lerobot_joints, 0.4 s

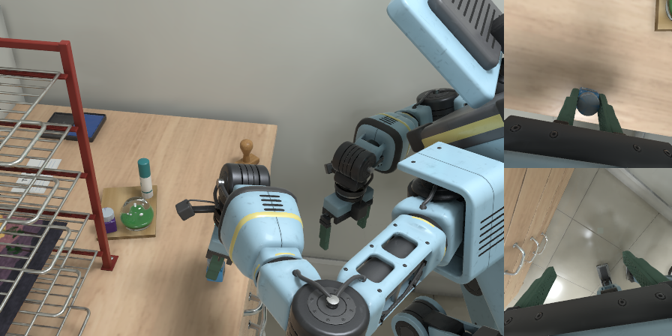R joints 112 -12 -91 88 -111 93 -80, 399 154 528, 0 0 -100, 0 -100 0, 110. L joints 121 109 -76 131 80 -83 68, 382 523 670, 18 18 -97, 70 -71 0, 30. Torso joints 124. Camera -257 935 1492, 62 -48 -62, -60 -80 1
{"right_j1.pos": 112.2, "right_j2.pos": -12.0, "right_j3.pos": -91.1, "right_j4.pos": 87.9, "right_j5.pos": -111.2, "right_j6.pos": 92.6, "right_j7.pos": -80.4, "right_grip.pos": 100, "left_j1.pos": 120.8, "left_j2.pos": 109.0, "left_j3.pos": -75.9, "left_j4.pos": 131.2, "left_j5.pos": 80.4, "left_j6.pos": -83.0, "left_j7.pos": 68.1, "left_grip.pos": 28, "t1.pos": 123.8}

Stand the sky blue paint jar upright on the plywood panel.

{"right_j1.pos": 112.2, "right_j2.pos": -12.0, "right_j3.pos": -91.2, "right_j4.pos": 88.0, "right_j5.pos": -111.2, "right_j6.pos": 92.6, "right_j7.pos": -80.3, "right_grip.pos": 100, "left_j1.pos": 121.3, "left_j2.pos": 95.8, "left_j3.pos": -64.6, "left_j4.pos": 119.1, "left_j5.pos": 82.9, "left_j6.pos": -96.1, "left_j7.pos": 71.4, "left_grip.pos": 0, "t1.pos": 123.8}
